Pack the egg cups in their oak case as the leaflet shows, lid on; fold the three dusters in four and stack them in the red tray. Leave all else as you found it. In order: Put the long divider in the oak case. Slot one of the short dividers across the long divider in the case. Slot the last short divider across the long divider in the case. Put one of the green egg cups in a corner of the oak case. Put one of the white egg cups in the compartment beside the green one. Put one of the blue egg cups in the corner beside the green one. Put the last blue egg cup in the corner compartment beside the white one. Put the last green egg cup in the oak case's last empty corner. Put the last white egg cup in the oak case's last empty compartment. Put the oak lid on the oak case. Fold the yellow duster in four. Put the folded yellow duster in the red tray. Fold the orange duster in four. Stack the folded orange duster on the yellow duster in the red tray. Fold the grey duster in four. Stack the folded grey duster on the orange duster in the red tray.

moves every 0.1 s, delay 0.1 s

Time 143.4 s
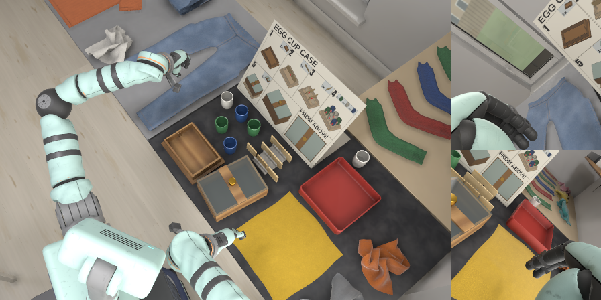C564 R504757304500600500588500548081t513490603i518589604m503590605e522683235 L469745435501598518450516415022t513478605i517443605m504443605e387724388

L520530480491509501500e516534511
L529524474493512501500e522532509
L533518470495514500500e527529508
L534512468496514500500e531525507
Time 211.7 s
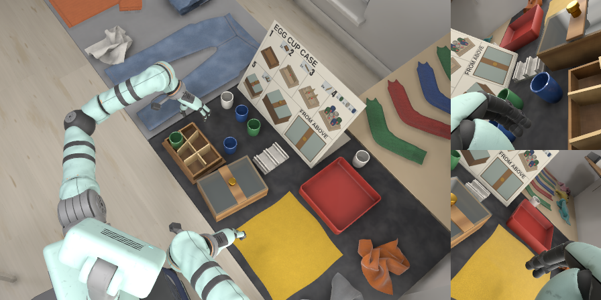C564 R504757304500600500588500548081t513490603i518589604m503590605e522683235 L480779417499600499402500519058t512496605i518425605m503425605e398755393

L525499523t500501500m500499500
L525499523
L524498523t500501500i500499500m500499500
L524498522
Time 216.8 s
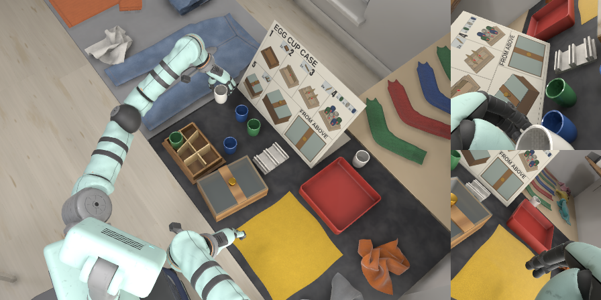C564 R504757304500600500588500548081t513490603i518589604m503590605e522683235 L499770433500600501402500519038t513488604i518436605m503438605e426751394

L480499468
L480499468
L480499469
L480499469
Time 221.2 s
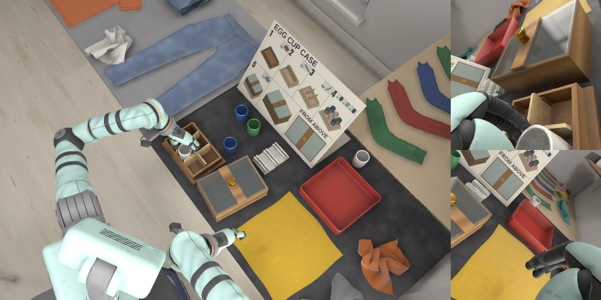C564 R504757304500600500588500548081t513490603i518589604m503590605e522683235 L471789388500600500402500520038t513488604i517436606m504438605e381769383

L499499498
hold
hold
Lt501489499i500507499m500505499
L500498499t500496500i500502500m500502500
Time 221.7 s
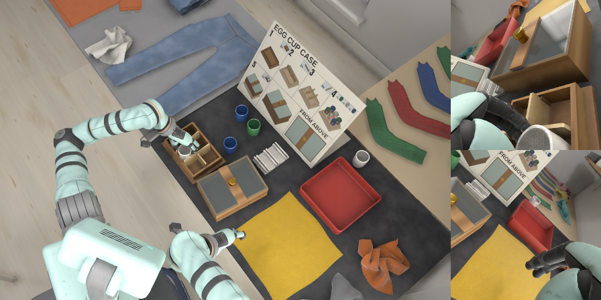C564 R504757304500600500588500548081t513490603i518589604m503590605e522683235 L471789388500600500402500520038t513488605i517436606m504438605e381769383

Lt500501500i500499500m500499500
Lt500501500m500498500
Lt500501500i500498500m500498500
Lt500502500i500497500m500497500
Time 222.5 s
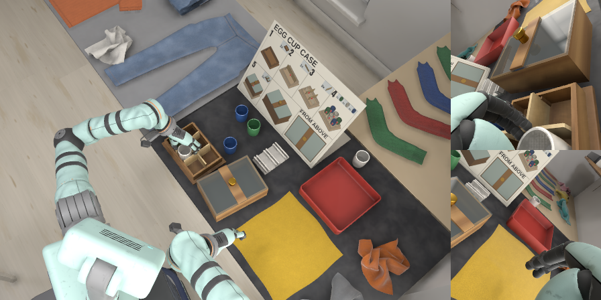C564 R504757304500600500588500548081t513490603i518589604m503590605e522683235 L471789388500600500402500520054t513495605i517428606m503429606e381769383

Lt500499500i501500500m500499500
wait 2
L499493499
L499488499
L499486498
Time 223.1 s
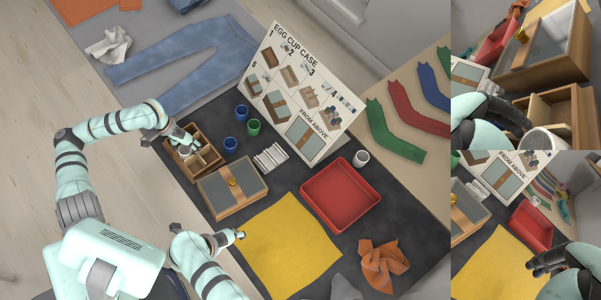C564 R504757304500600500588500548081t513490603i518589604m503590605e522683235 L471788388500600500402500520055t513495605i518427606m503427606e381768383

L500485498i500499500
L500483499
L501482501t500501500m500499500
L509485507
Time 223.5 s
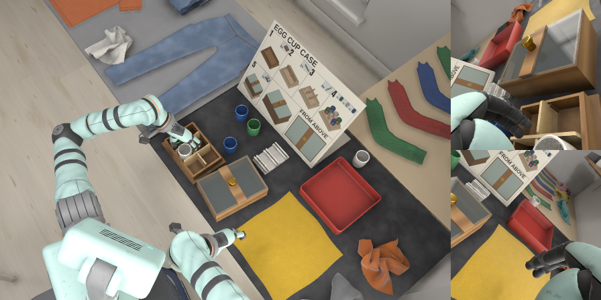C564 R504757304500600500588500548081t513490603i518589604m503590605e522683235 L471782388500600500402500520055t513495605i518427606m503427606e382762386

L517489513e520493510
L523494518
L525497520t500501500i500499500m500499500
L526498521
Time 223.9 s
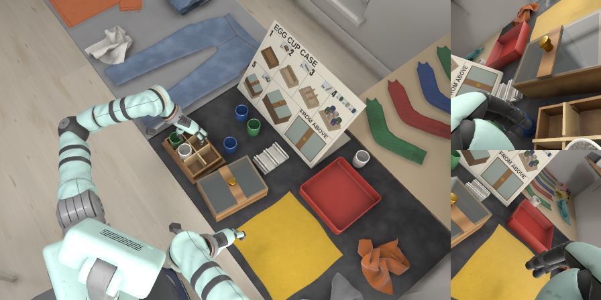C564 R504757304500600500588500548081t513490603i518589604m503590605e522683235 L478778394499600500402500520056t513495605i518426606m503426606e389759389

L526498521
L526498520e533506504
L526499520t500501500i500499500m500499500
L527499520
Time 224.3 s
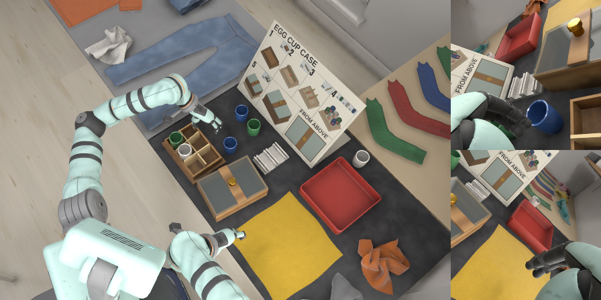C564 R504757304500600500588500548081t513490603i518589604m503590605e522683235 L491778405499600499402499520057t513496605i518426606m503426606e405759393

L527499520501499499500
L527499521
L526499520t500501500i500499500m500499500
L526499520
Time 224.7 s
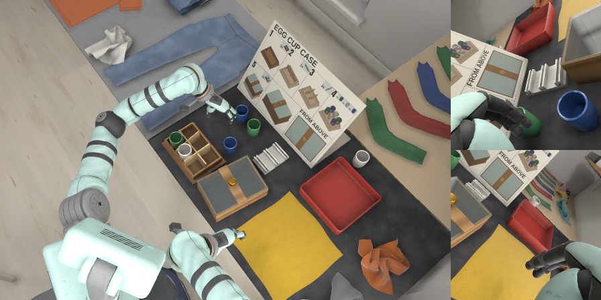C564 R504757304500600500588500548081t513490603i518589604m503590605e522683235 L501778414500600499402500519059t513496605i518425606m503425606e417759393

L527499521t500501500
L527499521
L525501518
L518509512
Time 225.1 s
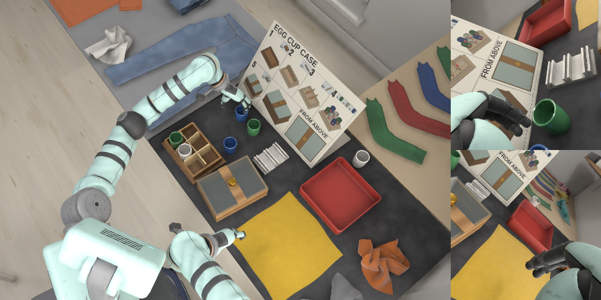C564 R504757304500600500588500548081t513490603i518589604m503590605e522683235 L513779424500600499402500519060t513497605i518424606m503424606e434756391

L511517507
L505518503
L501515500
L499512498
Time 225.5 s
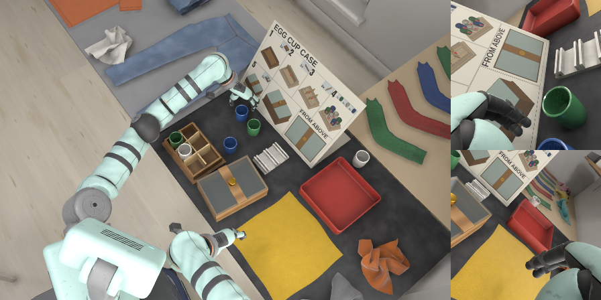C564 R504757304500600500588500548081t513490603i518589604m503590605e522683235 L519785429500600499402500519060t513497605i518424606m503424606e443755388

L499510498
L500509498
L499509498
L499505498
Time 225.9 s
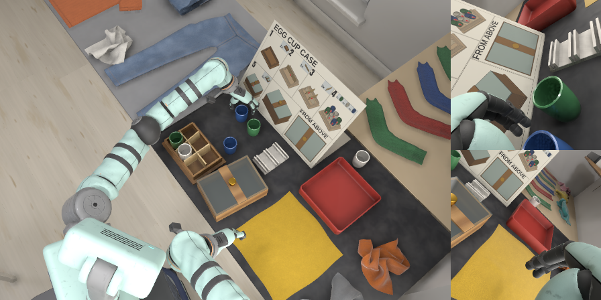C564 R504757304500600500588500548081t513490603i518589604m503590605e522683235 L519791429500600500402500519060t513497605i518424606m503424606e443758388

hold
hold
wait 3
L498497497
hold
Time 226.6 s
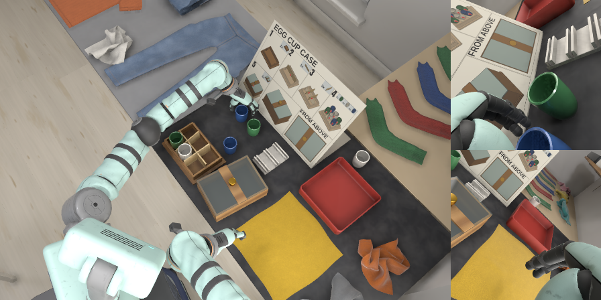C564 R504757304500600500588500548081t513490603i518589604m503590605e522683235 L519793429500600500402500519060t513497605i518424606m503424606e443759388

L499497498
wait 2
Lt500499500i500501500m500503500
Lt500496500i500503500m500505500
hold
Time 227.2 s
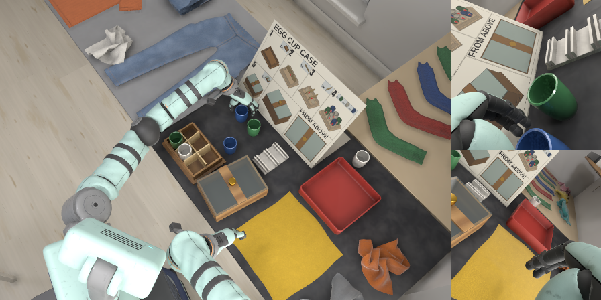C564 R504757304500600500588500548081t513490603i518589604m503590605e522683235 L519792428500600500402500519059t513497605i518425606m503425606e442759388

Li500503500m500505500
Lt500497500i500503500m500505500
Lt500497500i500503500m500505500
Lt500496500i500503500m500506500
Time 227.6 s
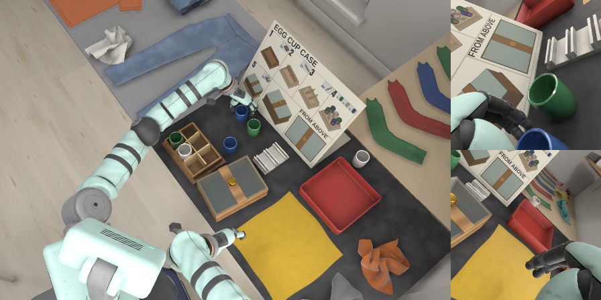C564 R504757304500600500588500548081t513490603i518589604m503590605e522683235 L519792428500600500402500519050t513493605i518428606m503432606e442759388

Li500503500m500506500
Lt500496500i500504500m500506500
Lt500501500i500504500m500503500
Li500505500m500500499
Li500506499m500500499
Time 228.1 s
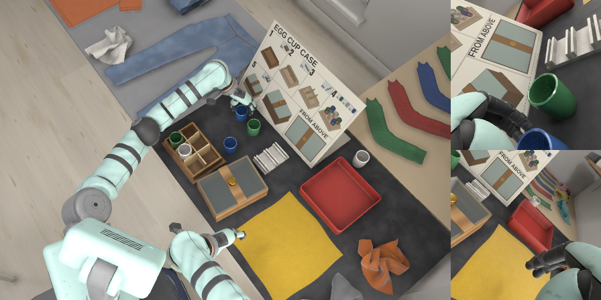C564 R504757304500600500588500548081t513490603i518589604m503590605e522683235 L519792428500600500402500519043t513491605i518434606m503437606e442759388

Li500506500
Li500503500
Lt500494500i500503500m500502500
Lt501488499i499506498m500503499
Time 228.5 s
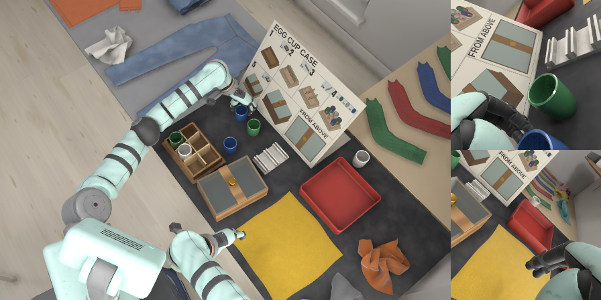C564 R504757304500600500588500548081t513490603i518589604m503590605e522683235 L519792428500600500402500519042t513492605i518438606m503437605e442759388

Lt501484498i499508498m500504499
Lt501486498m500504499
Lt501485498i500511498m500506499
Lt500490499i500508499m501505499
hold
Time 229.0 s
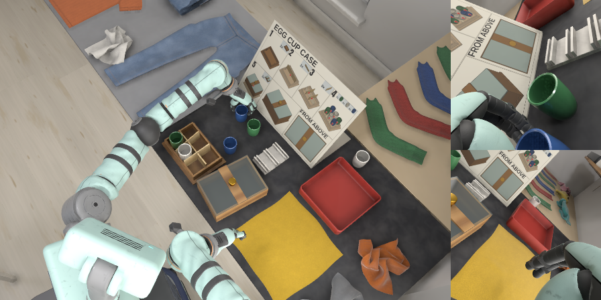C564 R504757304500600500588500548081t513490603i518589604m503590605e522683235 L519792429500600500402500519039t513490605i518438605m503438605e442759388

L499496498
L499489498m500504499
L499481498
L499472498
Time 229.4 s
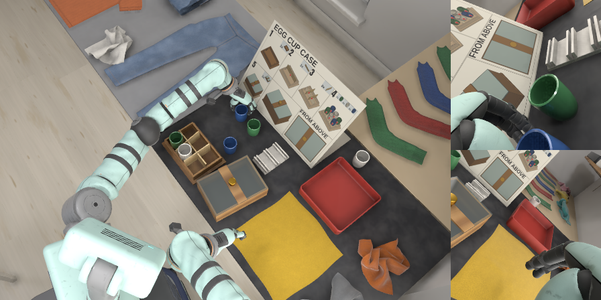C564 R504757304500600500588500548081t513490603i518589604m503590605e522683235 L519790428500600500402500519039t513490605i518438606m503438605e442757388

L499465498
L499463498t500487498i499509498m500505499
L497465497t500486498
L489474494t501485498i499510498
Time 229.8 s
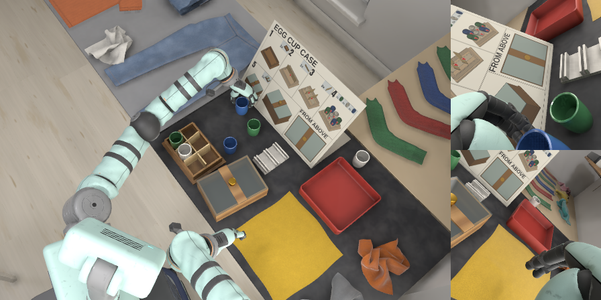C564 R504757304500600500588500548081t513490603i518589604m503590605e522683235 L519778428500600500402500519039t513490605i518438605m503438605e443752389

L480483490
L472491488
L468496485
L467499484
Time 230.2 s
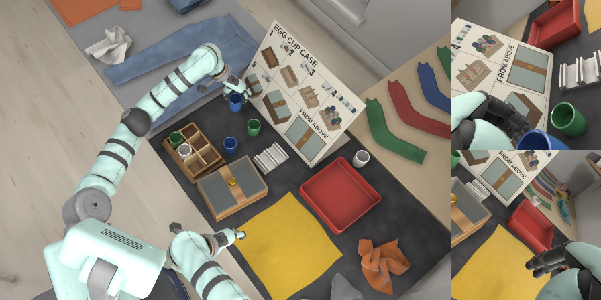C564 R504757304500600500588500548081t513490603i518589604m503590605e522683235 L511770425500600501402500519039t513490604i518438605m503438605e434752392

L467499484
L467498484
L467498484
L467499485
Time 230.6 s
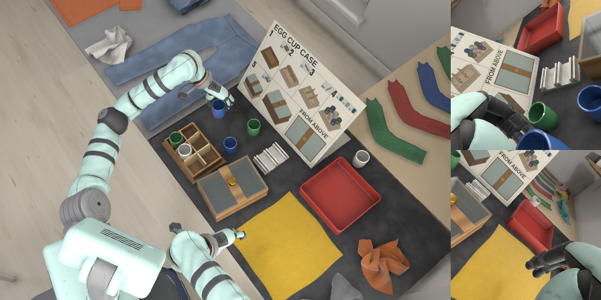C564 R504757304500600500588500548081t513490603i518589604m503590605e522683235 L497770419501600501402500519039t513490604i518438605m503438605e415755394

L467499485e466502497
L467498484
L467499485
L471503487
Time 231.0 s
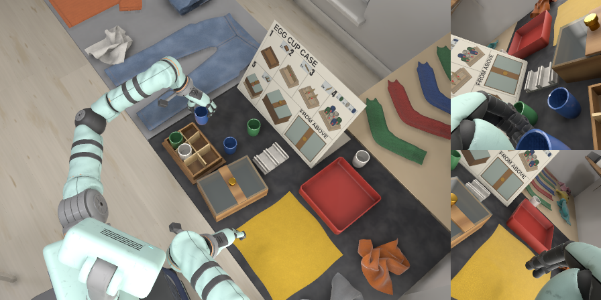C564 R504757304500600500588500548081t513490603i518589604m503590605e522683235 L481770411501600501402501519039t513490604i518438605m503438605e395755392

L477508489
L487512493
L495513497
L499507498
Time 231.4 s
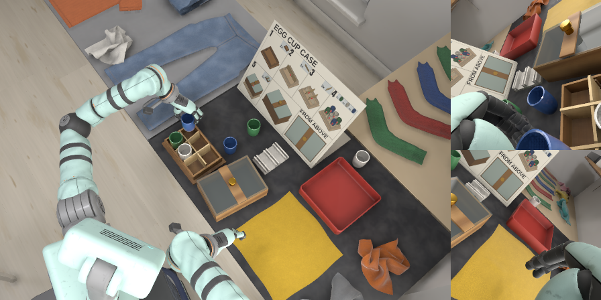C564 R504757304500600500588500548081t513490603i518589604m503590605e522683235 L474774408501600501402501519039t513490604i518438605m503438605e389757390

hold
hold
hold
L499499498
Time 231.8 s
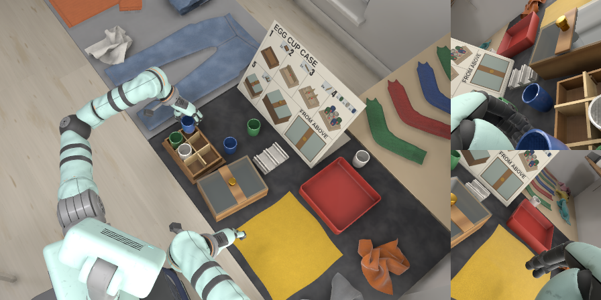C564 R504757304500600500588500548081t513490603i518589604m503590605e522683235 L474776408500600500402500519039t513490604i518438605m503438605e388759389

L500501497
L500502497
L499503498
L499503499
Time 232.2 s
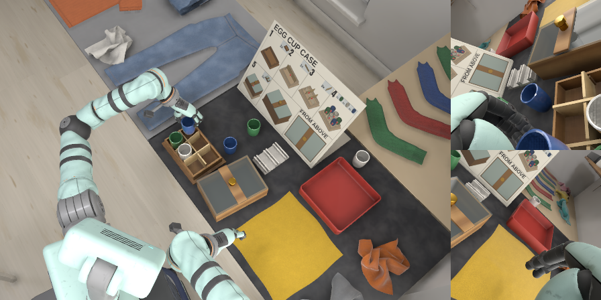C564 R504757304500600500588500548081t513490603i518589604m503590605e522683235 L474777407500600500402500519039t513490604i518438605m503438605e388759389

L499503499
L499503499
L500503499
L500503498
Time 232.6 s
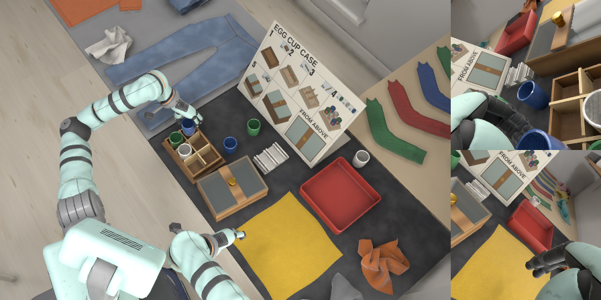C564 R504757304500600500588500548081t513490603i518589604m503590605e522683235 L474780407500600500402500519039t513490604i518438605m503438605e388761389

L499503498
L499503499
L499504499
L500504499t500485498m501506498e504508499
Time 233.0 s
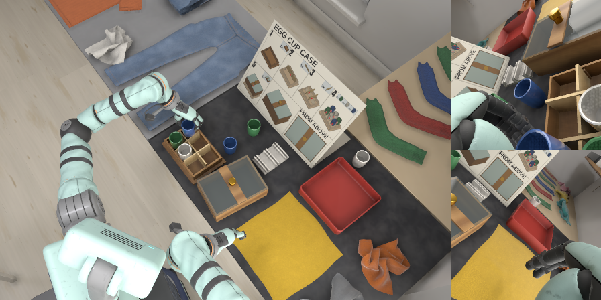C564 R504757304500600500588500548081t513490603i518589604m503590605e522683235 L474782407500600500402500519039t513490604i518438605m503438605e388762388

L500503498
L499503498
L499503499
L499503499
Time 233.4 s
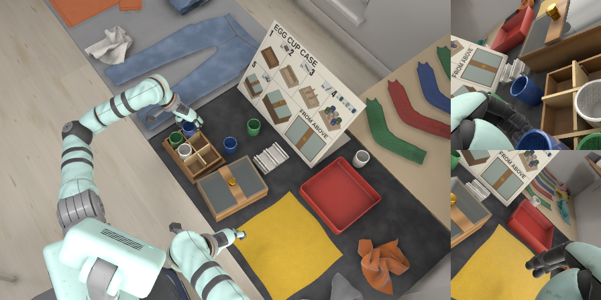C564 R504757304500600500588500548081t513490603i518589604m503590605e522683235 L474785407500600500402500519039t512490604i518439605m503439605e388765387

L500503499
L500504498
L499504498
L499502499
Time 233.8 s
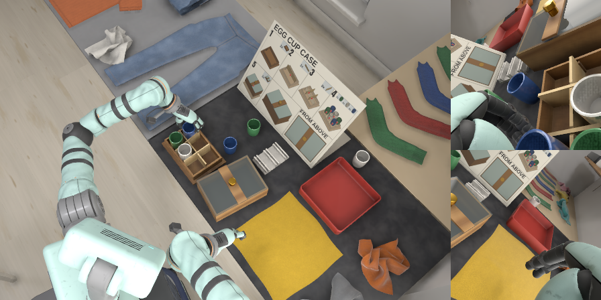C564 R504757304500600500588500548081t513490603i518589604m503590605e522683235 L474787407500600500402500519039t512490604i518439605m503439605e388767387

L499501499
hold
L500499498
L500499499
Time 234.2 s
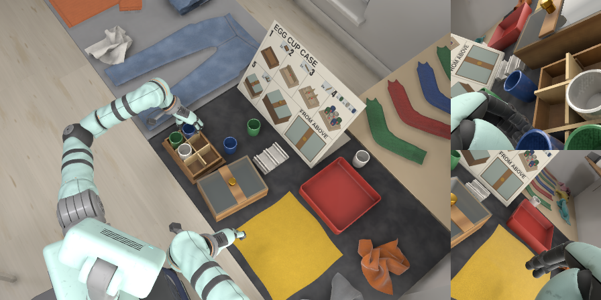C564 R504757304500600500588500548081t513490603i518589604m503590605e522683235 L474789407500600500402500519039t512490604i518439605m503439605e388768386

hold
hold
hold
Lt500492499i500505499m500503499
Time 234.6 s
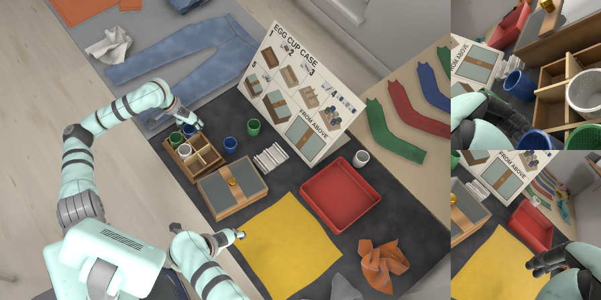C564 R504757304500600500588500548081t513490603i518589604m503590605e522683235 L474789407500600500402500519039t512490604i518439605m503439605e388768386

Lt501500500i500501500m500501500
Lt500501500i500499500m500499500
Lt500501500i500498500m500498500
Lt500501500i500497500m500497500
Lt500502500i500497500m500497500
Lt500506500i500491500m500491500
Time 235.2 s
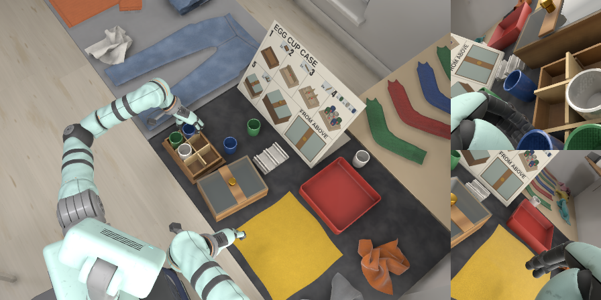C564 R504757304500600500588500548081t513490603i518589604m503590605e522683235 L474789407500600500402500519044t513493604i518436605m503437605e388768386

Lt500504500
Lt500501500
Lt500498500
hold
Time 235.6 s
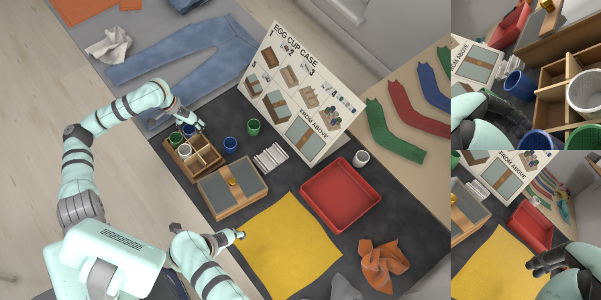C564 R504757304500600500588500548081t513490603i518589604m503590605e522683235 L474789407500600500402500519055t513496604i518427606m503428605e388768386

Lt500498500
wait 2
L499493498
L499488498
L500486499
L500485499m500499500
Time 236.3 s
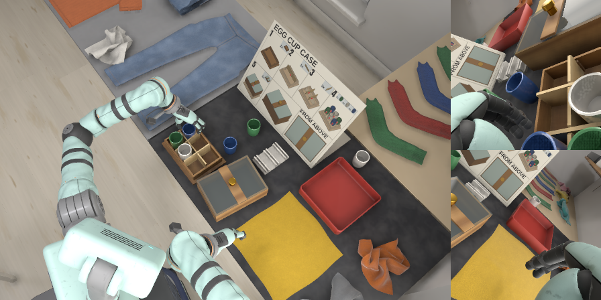C564 R504757304500600500588500548081t513490603i518589604m503590605e522683235 L474787407500600500402500519054t513494604i518427606m503428605e388766387

L499483499
L501482498t500501500i500499500m500498500
L510485495
L519489492t500502500i500498500
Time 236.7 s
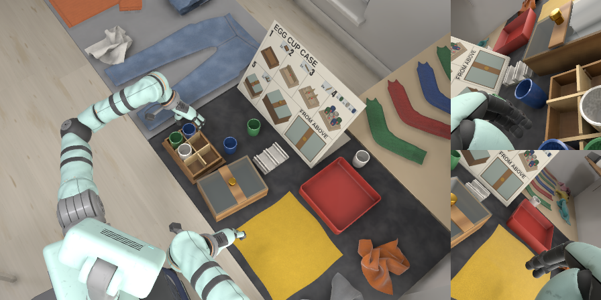C564 R504757304500600500588500548081t513490603i518589604m503590605e522683235 L474781407500600500402500519055t513494604i518427606m503427605e388762388

L526493490e525499507
L530497489m500499500
L531499488
L531499487t500501500i500499500m500498500
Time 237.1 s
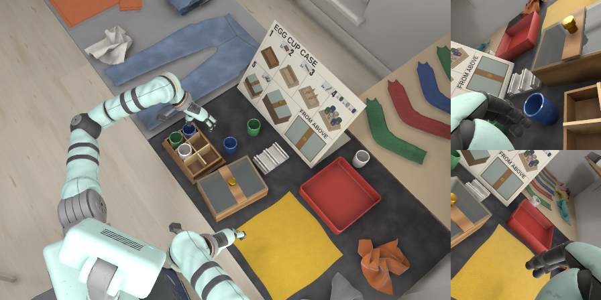C564 R504757304500600500588500548081t513490603i518589604m503590605e522683235 L485778404499600500402499519058t513496604i518426606m503426605e397760392

L531498487
L530498488t500502500i500498500
L530500488
L529503489t500501500
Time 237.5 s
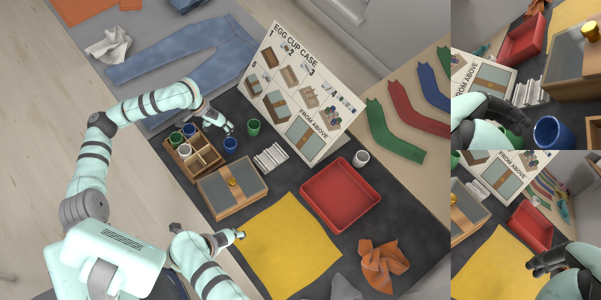C564 R504757304500600500588500548081t513490603i518589604m503590605e522683235 L499778399499600500402499519060t513497604i518424606m503424605e410760393

L521510491
L512516494
L505517497
L501515498e503514495
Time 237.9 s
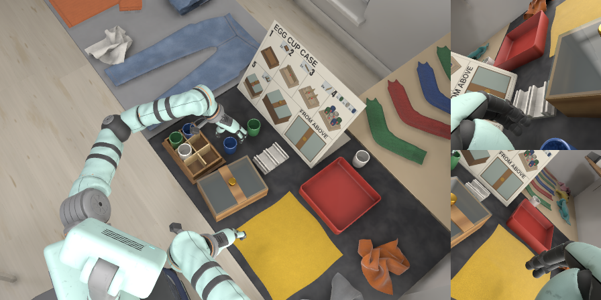C564 R505757304500600500588500548081t513490603i518589604m503590605e522683235 L508783396500600500402500519061t513498604i518423606m503424605e418764392

L499512498e502513495
L499510498500500500500
L499509499
L500509499
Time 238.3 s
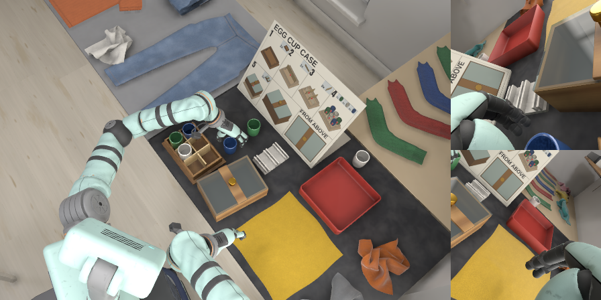C564 R504757304500600500588500548081t513490603i518589604m503590605e522683235 L509790396500600500402500519061t513498604i518423606m503424605e418769390

L500505499
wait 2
Lt500497500i500502500m500503500
Lt500495500i500504500m500505500
Lt500495500m500505500
